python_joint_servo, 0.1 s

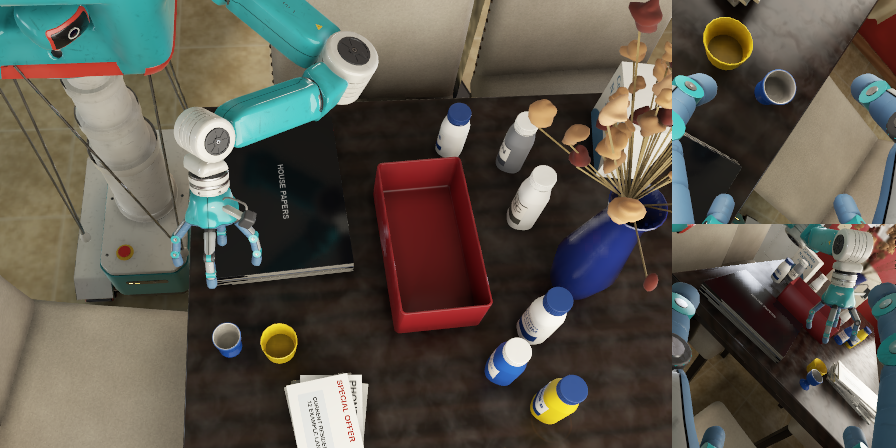R joints 61 56 -47 89 -31 69 -159, 456 -117 312, -28 93 -24, 96 26 -9, 126, tips 0 -73 123, 72 0 123, 0 72 123, -72 0 123. L joints 47 62 -34 118 -127 86 51, 524 301 198, 56 -1 -83, 82 -4 56, 109, tips 0 61 123, 61 0 124, 0 -61 124, -61 0 124. Torso joints 418. Camera 970 441 1219, -44 5 -90, 6 100 2
right.servo_j([1.068, 0.972, -0.821, 1.550, -0.534, 1.207, -2.770])
right.gripper.move(0.126)
right.move_thumb(0.000, -0.073, 0.123)
right.move_index(0.072, 0.000, 0.123)
right.move_middle(0.000, 0.072, 0.123)
right.move_ring(-0.072, 0.000, 0.123)
left.servo_j([0.821, 1.075, -0.585, 2.054, -2.222, 1.506, 0.888])
left.gripper.move(0.109)
left.move_thumb(0.000, 0.061, 0.123)
left.move_index(0.061, 0.000, 0.124)
left.move_middle(0.000, -0.061, 0.124)
left.move_ring(-0.061, 0.000, 0.124)
torso.move(0.418)

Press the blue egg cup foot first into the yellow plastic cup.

right.servo_j([1.068, 0.971, -0.821, 1.549, -0.533, 1.209, -2.771])
left.servo_j([0.898, 0.873, -0.719, 1.954, -2.438, 1.694, 1.209])
